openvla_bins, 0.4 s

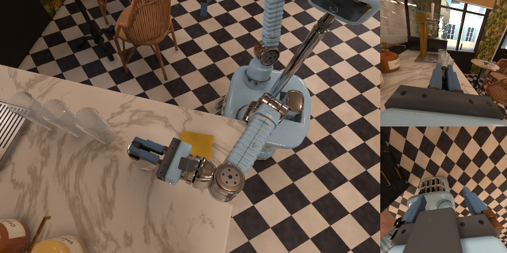R 77 -581 980, 0 37 93, 25 -90 36, 94. L -126 47 486, -93 -36 11, 37 -83 41, 14. Camera 1581, 0 -37 -93

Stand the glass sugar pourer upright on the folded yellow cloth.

128 128 128 128 128 128 255 177 116 133 129 131 139 0
